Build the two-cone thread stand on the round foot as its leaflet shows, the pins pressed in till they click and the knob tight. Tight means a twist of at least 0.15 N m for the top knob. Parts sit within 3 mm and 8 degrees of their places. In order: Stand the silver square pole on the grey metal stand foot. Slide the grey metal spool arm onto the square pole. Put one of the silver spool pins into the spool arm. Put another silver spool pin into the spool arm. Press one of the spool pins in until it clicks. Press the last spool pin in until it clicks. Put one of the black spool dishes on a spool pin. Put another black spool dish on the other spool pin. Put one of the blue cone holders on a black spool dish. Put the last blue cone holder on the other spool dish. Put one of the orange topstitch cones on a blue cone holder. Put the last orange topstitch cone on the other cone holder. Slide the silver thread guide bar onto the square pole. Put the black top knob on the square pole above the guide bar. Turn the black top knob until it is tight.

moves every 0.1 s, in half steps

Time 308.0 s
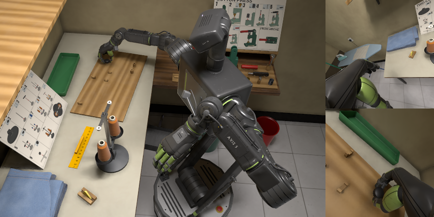C549 R422820623500600500400500505023t515528624i524565626m507567625r491540559l479540553e515761595 L517718386500600500589499546096t515512623i521394624m504394625r487393622l472396602e590705352

R506424483500494500500e521484512
R512412468500486500500e526478514
R519410449500478500500r500501499l500501499e529480513
R524414436500470500500t501510498i499494499m499495499e531486510
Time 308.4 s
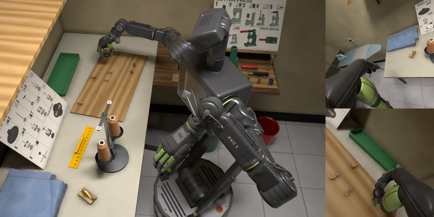C549 R425801615500600501400500493023t515528624i524564626m507567625r490541557l478541551e520758598 L517718386500600500589499546096t515512623i521394624m504394625r487393622l472396602e590705352

R528418429501466498500t501511497i499494498r500501499e527488508
R527422426499466497500m500494498r500501499e517488506
R528422425498466499500e511490505
R528422425498466499500r500501499e506488505
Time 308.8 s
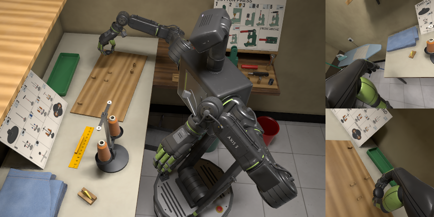C549 R432784599499600501405500468022t515528624i524564625m506566625r490542556l478541551e525755599 L517718386500600500589499546096t515512623i521394624m504394625r487393622l472396602e590705352

R528422423498466499500e499486506
R527420422498466499500e490484507
R528422425499466497500e484484506
R528422425498466499500e478482505
